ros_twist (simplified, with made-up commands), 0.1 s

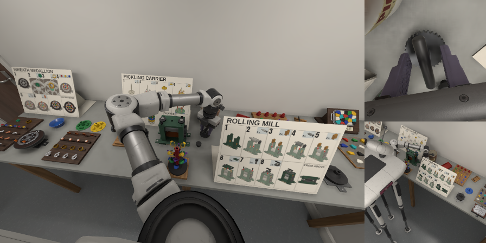R 714 -54 924, 0 0 -100, -57 -82 0, 40. Base. Head 9 46. Camera 250 12 1458, 69 10 -72, 15 -99 0

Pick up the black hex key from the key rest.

twist: {linear: {x: 0.001, y: -0.001, z: 0.039}, angular: {x: 0.00, y: 0.00, z: 0.00}}
gripper: {position: 0.040}
cmd_vel: {linear: {x: 0.000, y: 0.000}, angular: {z: 0.00}}
head: {pan: 0.00, tilt: 0.00}
